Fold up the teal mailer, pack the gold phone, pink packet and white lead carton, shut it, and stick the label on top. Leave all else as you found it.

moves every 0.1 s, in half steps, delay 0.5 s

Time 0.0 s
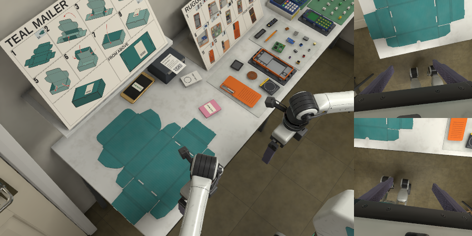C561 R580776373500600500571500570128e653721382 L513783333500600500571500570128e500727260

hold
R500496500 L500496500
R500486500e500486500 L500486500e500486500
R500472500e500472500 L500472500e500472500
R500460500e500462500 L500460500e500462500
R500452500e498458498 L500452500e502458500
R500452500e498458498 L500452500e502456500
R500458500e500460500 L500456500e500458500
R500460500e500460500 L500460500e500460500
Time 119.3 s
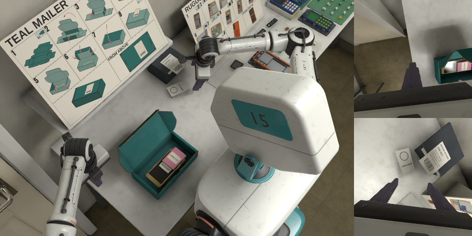C561 R514805462481594528511474596095e602738450 L432785346500600500568500574000e434707271

R443538502477564509500
R447554505477552489500
R469540502483530488500
hold
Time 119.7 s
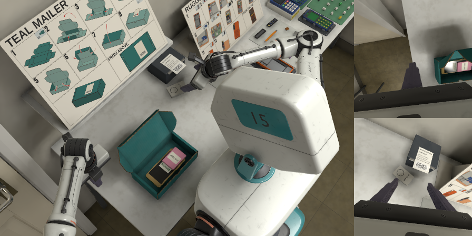C561 R505802458464584540568495573095e604741450 L432784346500600500568500574000e434707271

R502500500
hold
R500502500
R500514500
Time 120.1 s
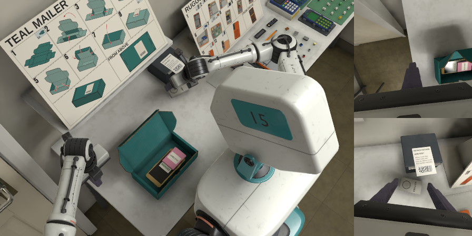C561 R496810458480591537588500548095e584746450 L432785346500600500568500574000e434707271

R502528502
R500534502
R500532500
R500520500e498502500
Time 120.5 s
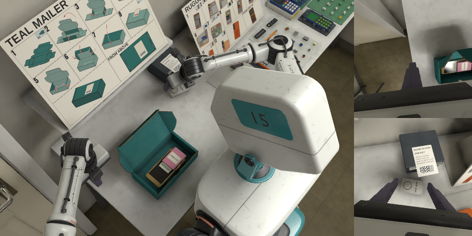C561 R496810458479591537587500549095e584747450 L432785346500600500568500574000e434707271

R500510500
hold
hold
R500500500500500500497
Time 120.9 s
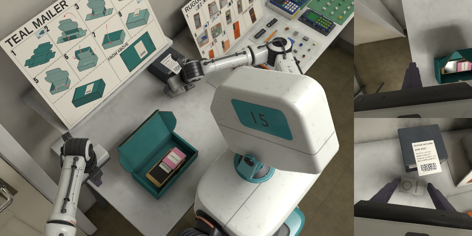C561 R496817459479591537587500549095e584749450 L432785346500600500568500574000e434707271

R500500500500500500496
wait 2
R500500500500500500497
hold
R500500500500500500497
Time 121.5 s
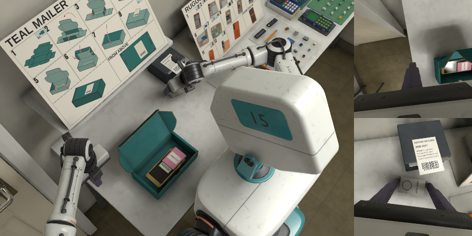C561 R496818459479591537587500549095e584749450 L432784346500600500568500574000e434707271

hold
R500500500500500500497
hold
R500500500500500500497
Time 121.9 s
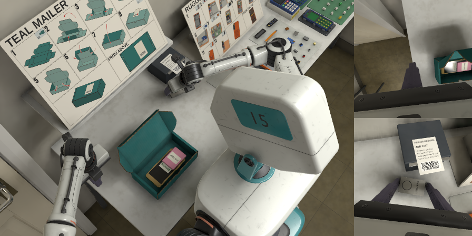C561 R496818459479591537587500549086e584749450 L432784346500600500568500574000e434707271

hold
R500500500500500500497
hold
hold
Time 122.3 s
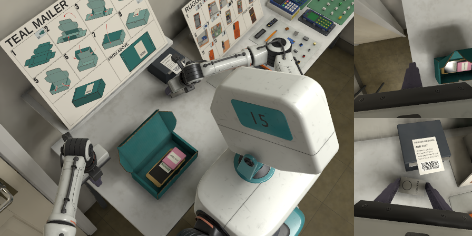C561 R496818459479591537587500549083e584749450 L432784346500600500568500574000e434707271

R500492500
R500484500
R500470500
R500466500
R500476500
hold
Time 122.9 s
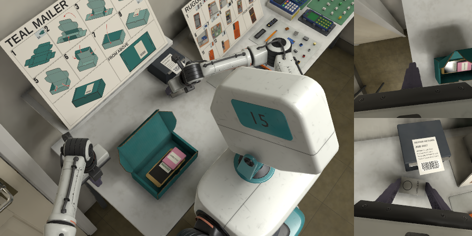C561 R496818459479591537587500549079e584749450 L432785346500600500568500574000e434707271

hold
hold
R518466474498498498500
R535432448498496498500
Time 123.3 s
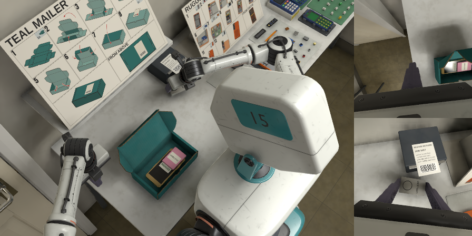C561 R496812459479591537587500549079e584747450 L432784346500600500568500574000e434707271

R543418437498496498500
R539422433497496496500e509464505
R534426426497496496500e494464503
R529430419497496496500e480466501
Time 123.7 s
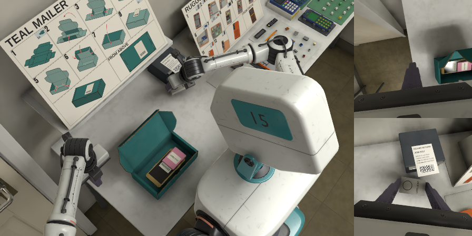C561 R498809457480591536587500549079e585746450 L432785346500600500568500574000e434707271

R522438414497494496500e469466502
R514444409497494496500e458448498 Le502496500
R505456402497494496500e444434495
R498464397497492496500e431424485
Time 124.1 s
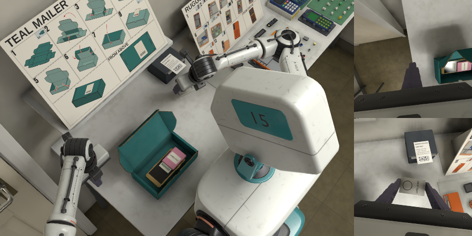C561 R506792442480592534585499552079e587739451 L432784346500600500568500574000e434707271

R488480393496492497500e420438477
R476494394496492497500e411442468
R466510395496490497500e401458456
R459522400498490500500e401480453
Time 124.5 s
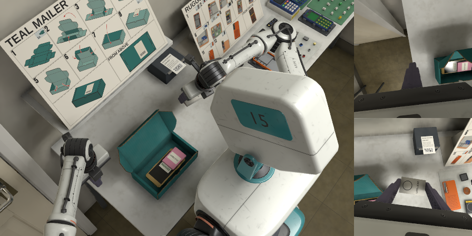C561 R509780423480593532583499556079e578728451 L432784346500600500568500574000e435706271

R456538407498490502500e406502449
R454550419500488502500
R453564429501488504500
R457576442501486506500
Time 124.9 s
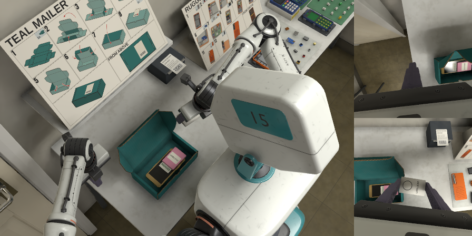C561 R505778400480594529579498561079e558715444 L432784346500600500568500574000e435706271

R474588470503484508500
R492590499507484511500
R501568510
R499540506
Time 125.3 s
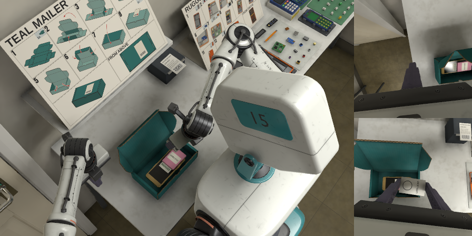C561 R495789382477593528574498567079e539718432 L432784346500600500568500574000e435706271

R497528506500498500500
R497528504e501524504
R497522504
R500514502500500500510
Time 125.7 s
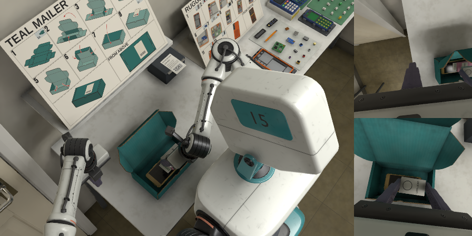C561 R491806379469591529567500574079e534728429 L432784346500600500568500574000e435706271

R500506500
hold
hold
hold
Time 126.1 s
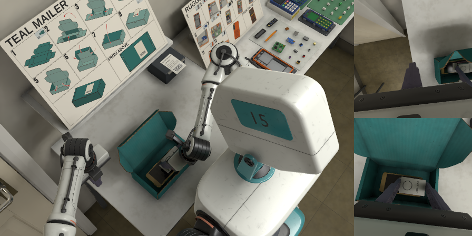C561 R491812379469591528566499575079e534733430 L432784346500600500568500574000e435706271

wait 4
R502498500
hold
hold
hold
R502472498
R504444497500498498500
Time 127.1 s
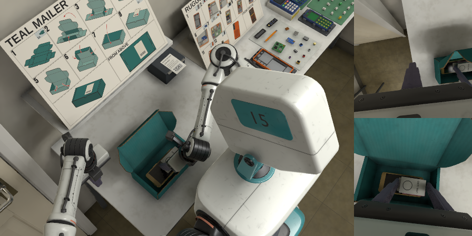C561 R491813379469591528566499575089e534733430 L432785346500600500568500574000e435706271

R508428497501478480500
R518426500501458464500
R540428517499448462500
R563436539497448465500
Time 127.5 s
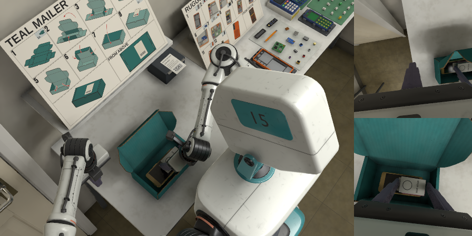C561 R491810379469591528566499575089e535732430 L432785346500600500568500574000e435706271

R574444550494450473500
R576450553491452477500
R575450554491452479500
R575448554489450480500
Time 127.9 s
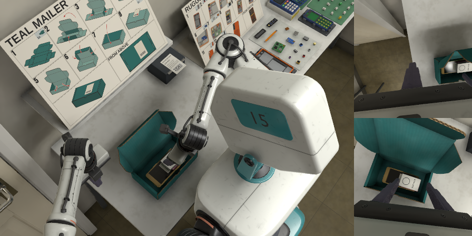C561 R496794380481596522544488589089e540721434 L432785346500600500568500574000e435706271

R572444552486446484500
R564446549485448488500
R540466530491468493500
R515490510497488496500
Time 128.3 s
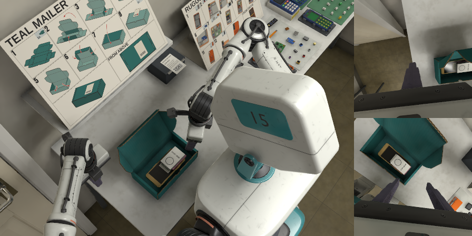C561 R512782392493599511506489599089e561718445 L432785346500600500568500574000e435706271

hold
hold
R500500502
hold
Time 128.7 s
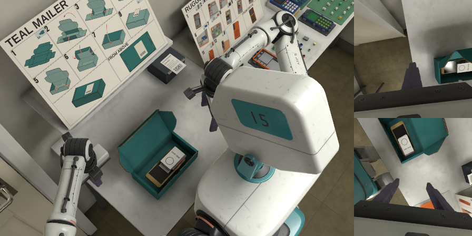C561 R525772401499600499471500596089e581719450 L432784346500600500568500574000e435706271

B495500500
B484500500
B468500500
B455500500
B447500500
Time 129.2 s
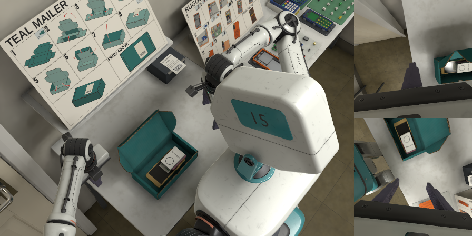C561 R525772401500600500471500596089e580719450 L432784346500600500568500574000e435706271

B446500500
B452500499
B464500499
B480500500
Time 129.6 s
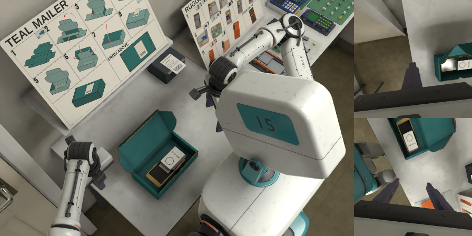C561 R532772395500600499471501596089e589719442 L439785340500600500568500574000e443706263

hold
hold
hold
hold
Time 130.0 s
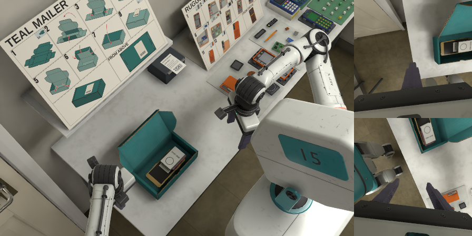C561 R549772379500600500471500596089e605719428 L456784324500600500568500574000e459706249

hold
hold
hold
R467510520487494510497
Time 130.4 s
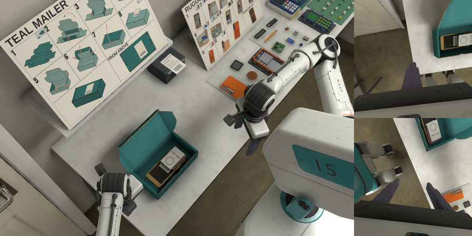C561 R550772378500600500471500596089e606719427 L457785323500600500568500574000e460706248

R436518542471486520496 L497500504502504498536
R424522554466484526500 L490504527516526486500
R422522552470484528500 L482506546530550474500
R420522552472486531497 L475506553540562473500
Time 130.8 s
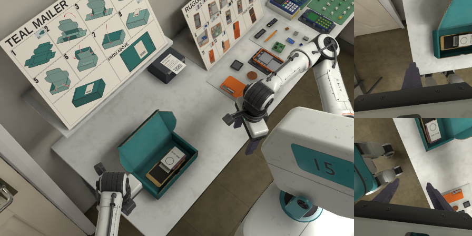C561 R550772378500600500471500596089e605719427 L457785323500600500568500574000e460706248

R422522552471486533500 L474506557546562476500
R424524554471486533497e502538498 L478506558549560480500
R422522552471486533500 L478506558552556485500
R421522550471488534497 L476508555556554487500
